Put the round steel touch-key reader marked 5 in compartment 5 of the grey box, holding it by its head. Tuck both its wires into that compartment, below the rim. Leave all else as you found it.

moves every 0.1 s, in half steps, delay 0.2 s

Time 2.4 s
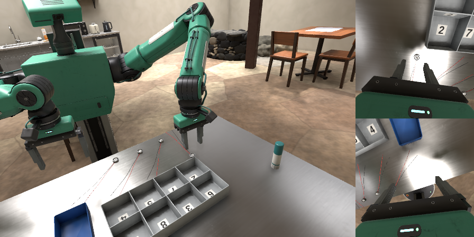C529 R411594363500600501407500464110e319553352 L505611395500600501412501452049e520515477

L498514500
hold
hold
hold
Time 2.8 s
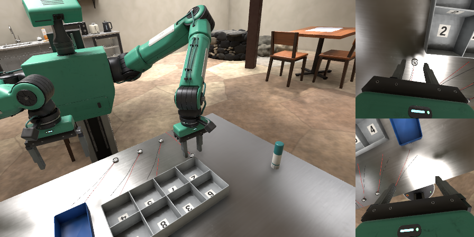C529 R411594363500600500407500464110e319553352 L504619393500600501412500452049e520518472

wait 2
R496498502 L498494502
hold
L496496502
hold
L498498502
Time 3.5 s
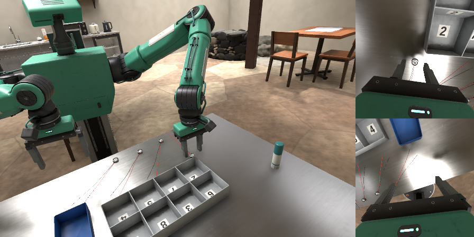C529 R411594364500600501407500464110e319553352 L504618393500600500412500452049e520517473

L498500502
R496498502 L498506502
L498510502498500500500
L500512500
L500514502
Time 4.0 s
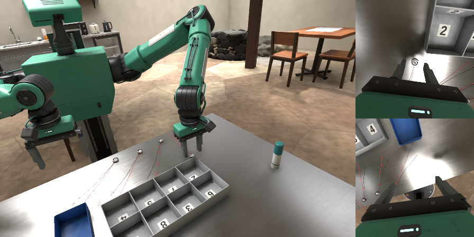C529 R411594364500600501407500464110e319553351 L504619393500600500412500452049e520518473

L498510502
L498506500
hold
hold
